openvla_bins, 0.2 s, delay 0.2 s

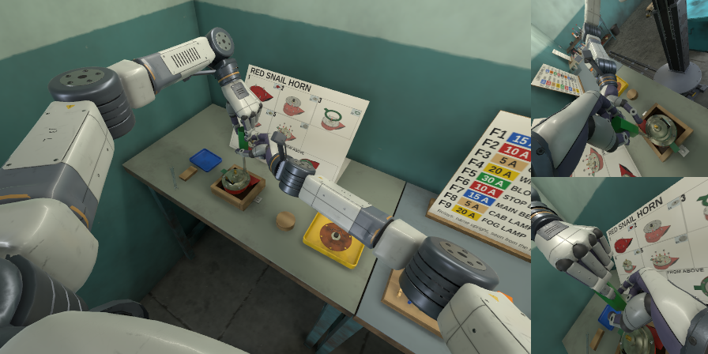R -63 -92 727, -88 -6 47, 38 -69 62, 23, tips 15 20 124, 15 73 125, 6 43 74, -10 40 66, -22 39 60. L -63 -119 695, 1 67 74, -66 -55 51, 12, tips 15 -28 124, 16 -63 125, 6 -45 64, -10 -42 56, -22 -42 51. Base. Head 24 48. Camera 643, 0 -67 -74

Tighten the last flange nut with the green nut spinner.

128 128 128 128 128 128 61 128 128 128 128 128 128 128 128 128 128 128 128 128 128 128 128 128 128 128 128 128 0 128 128 128 128 128 128 128 128 128 128 128 128 128 128 128 128 128 128 128 128
